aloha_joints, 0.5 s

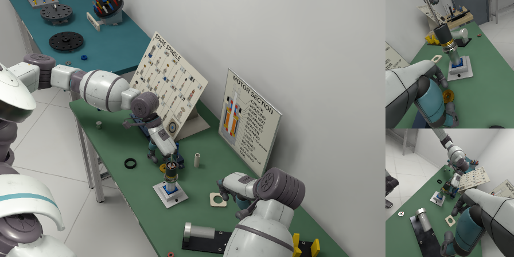R joints 75 55 -28 107 101 -93 -46, 640 -286 218, 0 1 -100, 4 100 1, 27, tips 24 25 133, 25 91 135, 9 54 93. L joints 84 52 -69 112 83 -54 -17, 619 94 17, -10 -6 -99, -36 93 -3, 26, tips 24 -26 133, 25 -91 135, 8 -55 93. Torso joints 392. Base. Camera 162 -707 1143, 42 57 -70, 84 -54 7
[1.460, 0.914, -1.206, 1.954, 1.456, -0.938, -0.298, 0.22, 0.024, -0.026, 0.133, 0.025, -0.091, 0.135, 0.008, -0.055, 0.093, 1.312, 0.964, -0.485, 1.862, 1.758, -1.615, -0.810, 0.23, 0.024, 0.025, 0.133, 0.025, 0.091, 0.135, 0.009, 0.054, 0.093, 0.392, 0.000, 0.000, 0.000]

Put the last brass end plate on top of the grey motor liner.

[1.455, 0.891, -1.211, 1.928, 1.449, -0.934, -0.310, 0.22, 0.024, -0.026, 0.134, 0.025, -0.091, 0.135, 0.009, -0.055, 0.092, 1.312, 0.964, -0.484, 1.862, 1.758, -1.615, -0.810, 0.23, 0.024, 0.025, 0.133, 0.024, 0.091, 0.135, 0.009, 0.054, 0.093, 0.392, 0.000, 0.000, 0.000]
